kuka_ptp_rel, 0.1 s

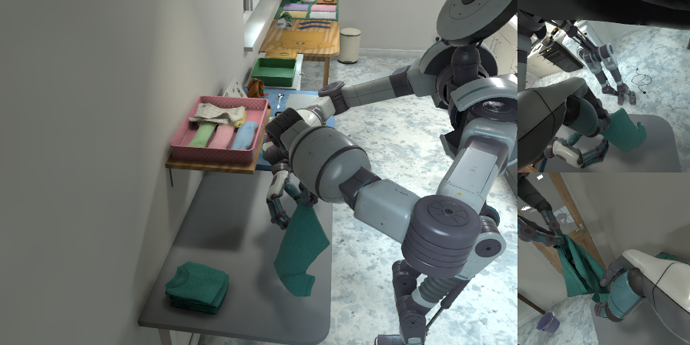R joints 74 29 -82 101 107 -37 15, 509 202 993, -63 51 -58, 63 78 1, 40, tips 21 28 153, 30 88 154, 5 88 154. L joints 104 70 -87 120 119 -93 -97, 473 295 1139, 19 4 -98, 83 54 18, 0, tips 19 -51 153, 30 -58 153, 3 -64 156. Torso joints 537. Base. Camera 456 1285 1892, 13 -82 -56, -99 -15 -1

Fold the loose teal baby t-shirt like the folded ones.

R: PTP_REL {A1 -0.49, A2 0.17, A3 -0.08, A4 -0.74, A5 0.75, A6 0.53, A7 -1.04}
R: GRIP(51.9)
R: SET_thumb({thumb_x 0.0, thumb_y -2.7, thumb_z 0.0})
R: SET_index({index_x 0.0, index_y 2.8, index_z 0.0})
R: SET_middle({middle_x 0.0, middle_y 2.8, middle_z 0.0})
L: PTP_REL {A1 -0.06, A2 0.26, A3 0.00, A4 0.15, A5 0.00, A6 -0.15, A7 -0.39}
